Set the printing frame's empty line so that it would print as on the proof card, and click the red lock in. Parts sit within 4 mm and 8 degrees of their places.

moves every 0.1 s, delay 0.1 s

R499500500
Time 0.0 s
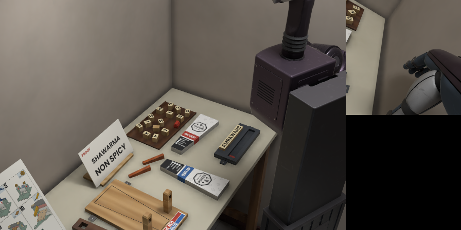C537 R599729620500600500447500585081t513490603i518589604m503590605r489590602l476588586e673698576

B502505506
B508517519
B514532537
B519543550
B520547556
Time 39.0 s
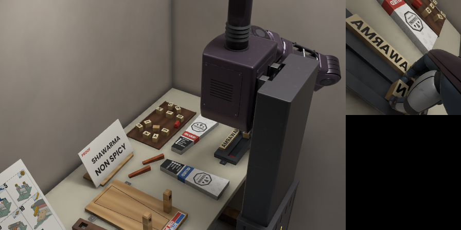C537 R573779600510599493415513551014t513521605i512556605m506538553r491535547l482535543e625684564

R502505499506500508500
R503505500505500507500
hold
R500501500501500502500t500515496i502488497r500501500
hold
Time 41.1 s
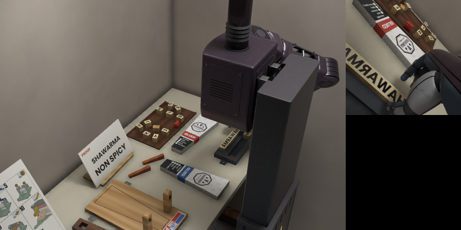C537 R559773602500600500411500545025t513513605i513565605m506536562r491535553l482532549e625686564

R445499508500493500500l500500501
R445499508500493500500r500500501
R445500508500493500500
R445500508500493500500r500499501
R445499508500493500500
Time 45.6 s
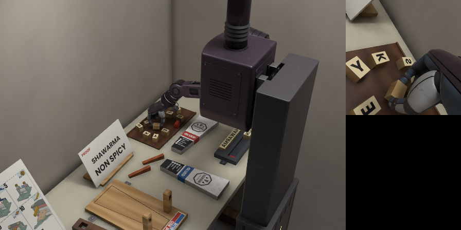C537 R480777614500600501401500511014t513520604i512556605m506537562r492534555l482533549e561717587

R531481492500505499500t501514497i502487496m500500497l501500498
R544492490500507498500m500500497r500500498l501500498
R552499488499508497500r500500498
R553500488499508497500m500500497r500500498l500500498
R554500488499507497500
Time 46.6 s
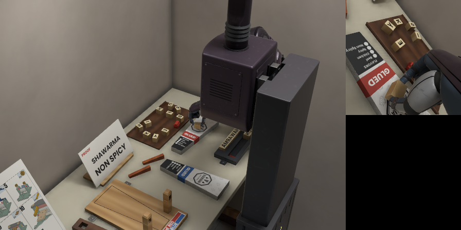C537 R525771605506600498406507533013t513520604i513556605m506537554r492533549l482533544e602708576

R552500489499508498500
R552501489499507498500
R552501488499507498500
R552501488499508497500
R551500489499508497500
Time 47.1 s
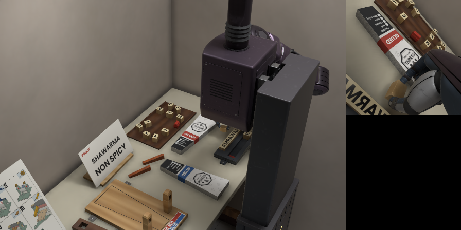C537 R552771599509599496411510544014t513520604i513556605m506538553r492534548l482534544e619695565

R547501490499507497500
R536505492499505498500
R525510495499503499500
R511508498
R503504499500501499500
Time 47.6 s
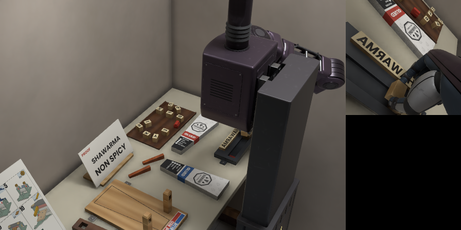C537 R571773595511599493416513552014t513520604i513556605m506538553r492534548l482534544e627684558

hold
hold
hold
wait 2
R498500500
R497500500
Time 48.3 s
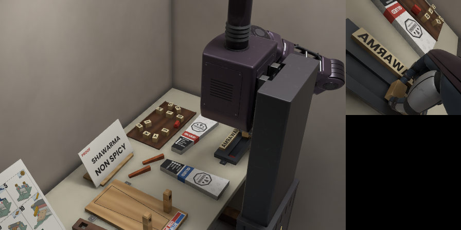C537 R571774595512599493416514553014t513520604i513556605m506538553r492534548l482534544e627684557

hold
hold
hold
R499505500499500500500
R499511500
R499513500
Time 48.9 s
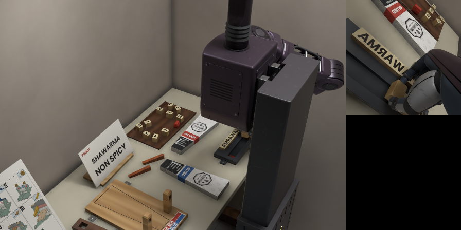C537 R571775595512599492416514553014t513520604i513556605m506538553r492534548l482534544e627685557

R498510500
R497505500
R496502501500500501500
R498502500502500504500
R501504499505500508500
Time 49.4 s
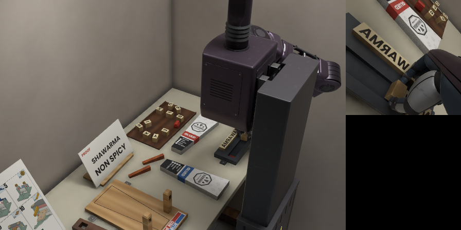C537 R571779596511599492416513553014t513520604i513555605m506538553r492534548l482534544e625687559

R502505499506500509500
R502504500505500507500
R502502500
R501501500501500501500
hold
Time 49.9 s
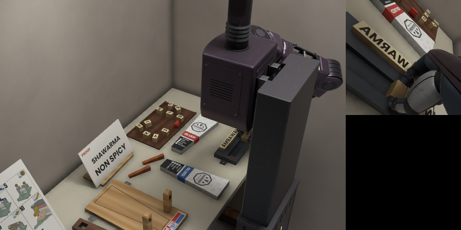C537 R572780596500600499415501553014t513520604i513555605m506538553r492534548l482534544e626686559

hold
Rt501511498i501491498r500501500l500501500
R499499500t500504499i500497499
R499498500t500499500i500501500r500499500l500499500
R498497500t500496500i500503500r500499500l500499500
R498492499t500495500i500504500
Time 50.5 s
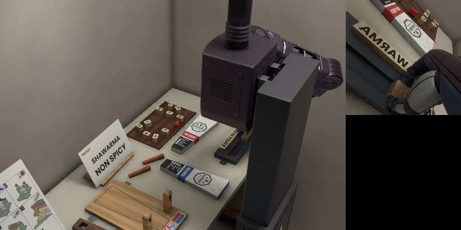C537 R572780596500600499415500553016t513519605i512557605m506538553r492534548l482534543e626685560

R497486500t500493500i500508500m500499504r500500502l500500501
R489482501500501500500t500496500i500506500m500499506r500501504l501499504
R478483504500502500500t500498500m500499506r500500504
R462489506500503500500m499500505
R450495508500504500500m499500504r500500502
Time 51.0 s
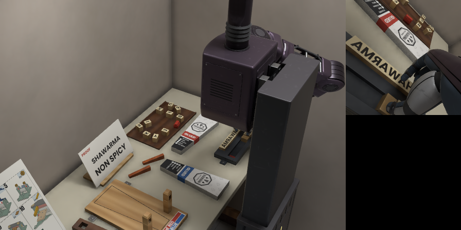C537 R566773597500600499416501555025t513513605i512564605m506536559r492534552l482532547e627685556

R444499510500504500500t500501500l500500502e468550486
R443500510500504500500r500500502e463548492
R442500510500504500500
R443499510500504500500r500500502l500500501
R443499510501504500500
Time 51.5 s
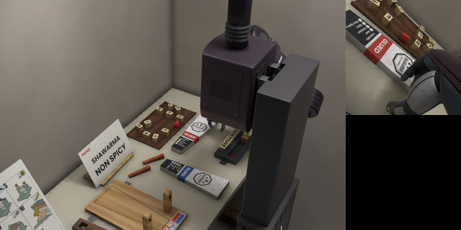C537 R539773602500600499420500560024t513514605i512565605m505536562r492534554l482532549e611707550

R443499510501504500500
R443500509500504500500
R442500509500504500500
R443500510500504500500
R443499510500504500500e450513516
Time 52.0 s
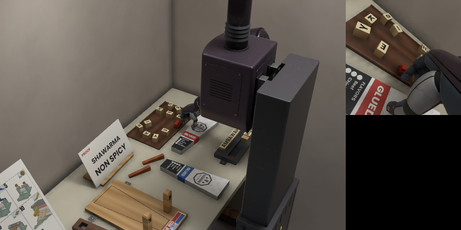C537 R511773606500600499425500566024t513514605i512565605m505536562r492534555l482532550e586723553

R443499509500504500500e452508520
R443500509501504500500e454504524
R444500509501505500500e455500525
R445499509500504500500e454496526
R445499509500504500500e453492526
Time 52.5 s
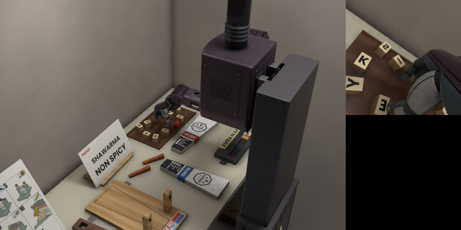C537 R483773611500600500430500571024t513514605i512565605m505536562r492534555l482532550e562727563

R448500509500504501500e455489524
R455501507e461488521
R467503505500502500500e470488516
R482502502e483493509
R494501500501501500500e494497503
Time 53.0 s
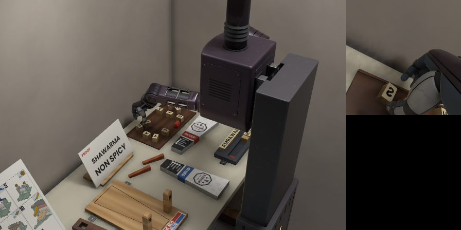C537 R461774615501600500433501575024t513514605i512565605m505536562r492534555l482532550e541722574

hold
hold
hold
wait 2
R501499499
hold
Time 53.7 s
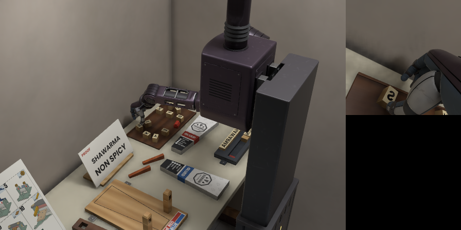C537 R461774615500600500434500575024t513514605i512565605m505536562r492534555l482532550e539721575

hold
hold
R501508499
R501516499499500501500
R501518498
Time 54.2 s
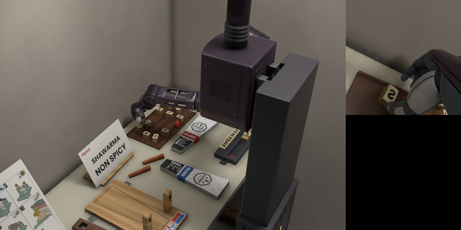C537 R461776615500600500434500575024t513514605i512565605m505536562r492534555l482532550e540721575

R500513499500500500500e499499502
R500507499e500499504
Re500499503
hold
R500499499
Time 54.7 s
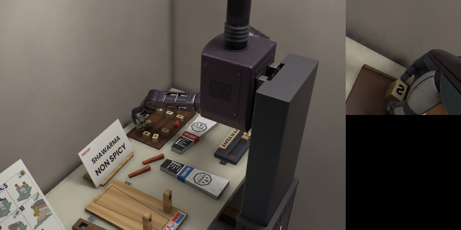C537 R461781615500600500434500575024t513514605i512565605m505536562r492534555l482532550e539721575

hold
Rt500505500i500495500
R500500499
R500501499t500505500
Rt500504500i500496500
Rt500504500i500496500
Rt500504500i500496500
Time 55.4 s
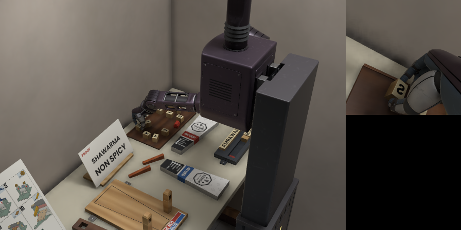C537 R461781615500600500434500575017t513519605i513560605m505536562r492534555l482532550e539721575

R500494499t500505500i500495500
R500486499t500504499i500496499
R504478498500499500500t500509498i501491498m500500498r500500498l500501499
R511473496t501513496i502487496m500500497l501500498
R525477494499498499500r500500497
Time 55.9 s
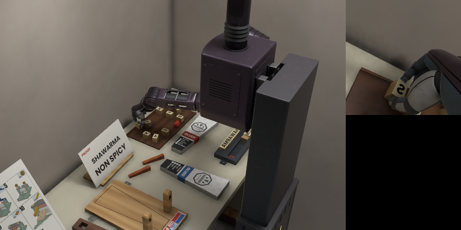C537 R462776615500600500434500575014t513521605i513558605m505536562r492534555l482533549e541721576

R541486490499497499500t501514496i502486496m500500497l501500498
R553496488498496498500r499500498l500500498
R556500486498495498500m500500497r499500498
R557501486498495498500r500500498l500500498
R555501486499496499500
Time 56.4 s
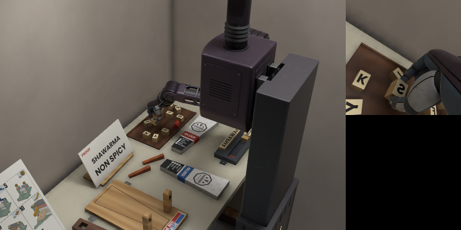C537 R482770611502600498430503571012t513522604i513557605m505537558r492534551l482533546e562723576

R555500487499496498500m500500498r500500498l500501498
R555500487498496498500e555481500
R555500487498496498500e554476501
R555501487498496498500m500501498r500501498l500501499
R555501486499496498500
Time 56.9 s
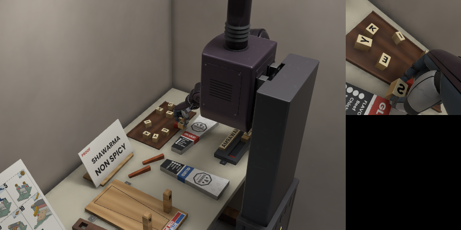C537 R510770605504600496425506566012t513522604i513557605m505537555r492534549l482534544e590716575

R554500486499496498500
R554500486499496498500
R554500487498496498500
R554500487498496498500
R554500487499496498500
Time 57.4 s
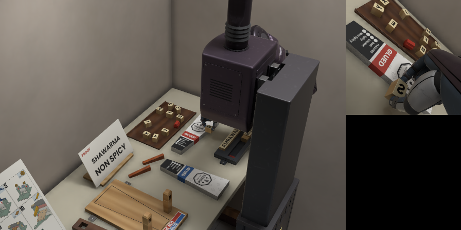C537 R537770598507600494421510560013t513522604i513557605m505538553r492535548l482534543e613699572

R554501487499496498500
R553501487499496498500
R544503489499496498500e516474487
R532508492e509490481
R519510495500499499500e504501482
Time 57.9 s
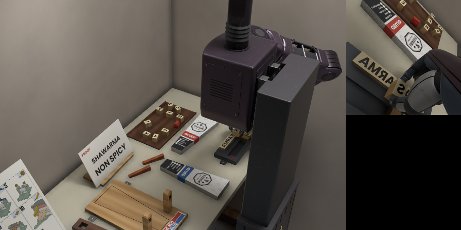C537 R564771592510599493417513554013t513522604i513557605m505538553r492535548l482534543e626681567

Re501503491
hold
hold
hold
hold
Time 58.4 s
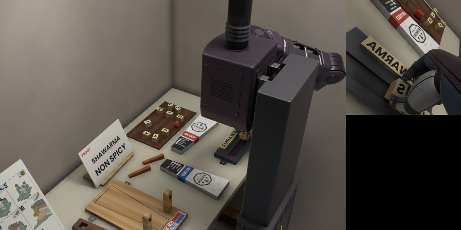C537 R569773591511599493416513553013t513522604i513557605m505538553r492535548l482534543e627681562

hold
R498500499
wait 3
R499506500499500500500t502514497r500501499l500501499
R499512500
R498513501
R498509501
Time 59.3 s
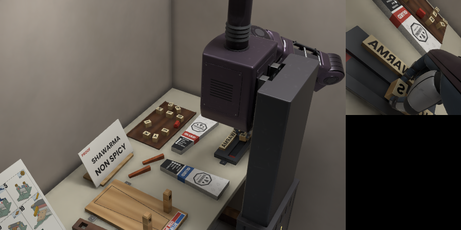C537 R569776591511599492416514553013t513522605i513557605m505538553r492536547l482535543e627683562

R497505501
R497502501
R499503500502500504500
R501504499505500508500
R502505499506500509500
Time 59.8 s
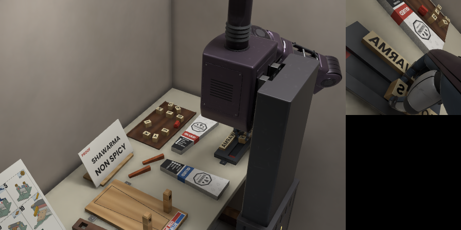C537 R568779591510599492416512553013t513521605i513556605m505538553r492536547l482535542e626685562

R502504499505500507500
R501503500
R500502500
R499501500500500500500
hold
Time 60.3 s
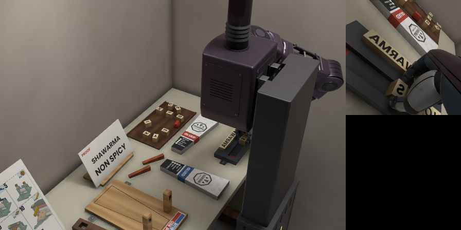C537 R569780592500600499416500554013t513521605i513557605m505538553r492536547l482535542e626686558

hold
R499500500t501511497i501491498
R499499500t500504499i500497499
Rt500499500i500501500
R499497500t500497500i500503500
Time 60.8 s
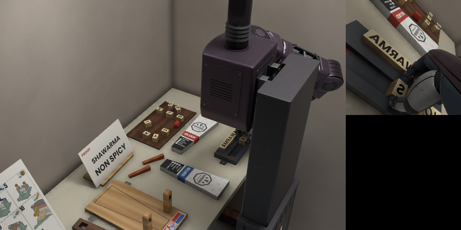C537 R569780592500600499416500554014t513521605i513557605m505538553r492536547l482535542e626686558

R499492500t500495500i500505500
R498486500500501500500t500492500i500508500m500499504r500500503l500499503
R491483506500503500500t500494500i500505500m500500505r500499503l501497503
R483483513500505500500t500497500m500500505r500498506l500499504
R471488523501508500500m500500505r500499504l501498503
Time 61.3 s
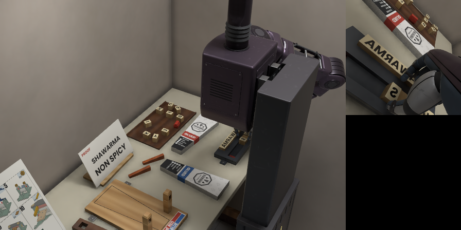C537 R569776592500600498416501555025t513514605i513565605m505537556r492535549l482534544e627683558

R462495530501510500500m500500504r500500503
R457499535500512500500r500500503l501499502
R456500536500512500500m500500502r500500502
R456500536500512500500l500500501
R457500536501511500500r500500501l500500501
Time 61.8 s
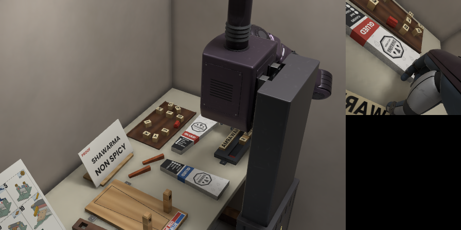C537 R551773607499600499427500568025t513513605i513565605m505537562r492534554l482532548e618697560

R457499535501511499500l500500501
R457499535501512499500
R457499535501512500500l500500501
R457500535500512500500
R457499536500511500500
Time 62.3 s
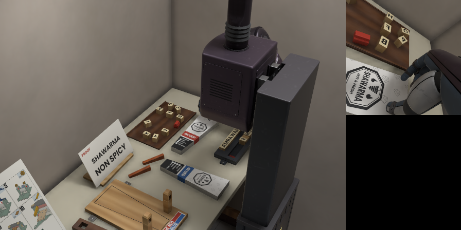C537 R530773625500600500442500582025t513513605i513565605m505537562r492534555l482532549e597714568

R457499536501511500500
R458499535501511500500
R460500532501511500500
R466501527501510500500
R475503520501507500500
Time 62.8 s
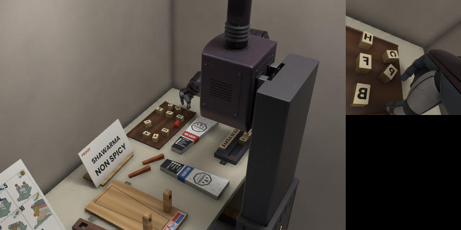C537 R509773642500600500459500591025t513513605i513565605m505537562r492534555l482532550e570721578

R486502511501504500500
hold
hold
R501500499500500500500
hold
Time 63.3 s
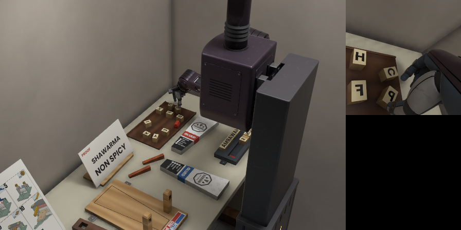C537 R502774648500600500465499594025t513513605i513565605m505537562r492534555l482532550e560721580

hold
R501507499
R501515498500499499500
R501517498
R500513499
